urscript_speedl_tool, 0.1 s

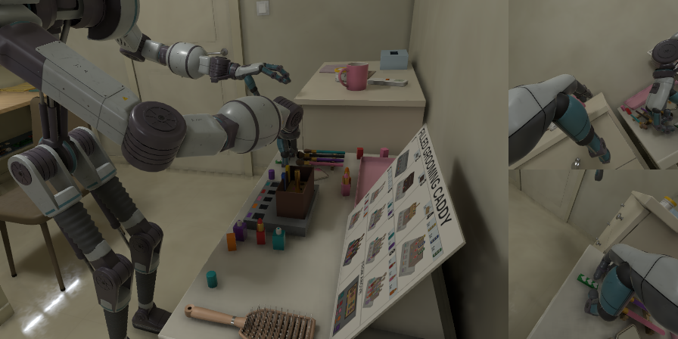R 82 529 1123, 0 100 0, 27 0 96, 13, tips 24 35 133, 26 82 135, 9 55 93. L 49 322 1344, 62 74 -27, -68 67 30, 119, tips 22 14 152, 30 -130 154, 6 -130 154. Base. Camera 528, -3 44 90, 100 7 0

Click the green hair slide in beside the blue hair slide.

speedl(in_tool([0.000, 0.000, 0.000, 0.00, 0.00, 0.00]), a=5) # right
rq_move(239) # right
set_thumb([0.000, 0.030, 0.000]) # right
set_index([0.001, -0.034, 0.005]) # right
set_middle([0.000, 0.000, 0.000]) # right
speedl(in_tool([0.000, 0.000, 0.000, 0.00, 0.00, 0.00]), a=5) # left
rq_move(0) # left
set_thumb([0.000, 0.000, 0.000]) # left
set_index([0.000, 0.000, 0.000]) # left
set_middle([0.000, 0.000, 0.000]) # left
set_base([0.000, 0.000, 0.00])
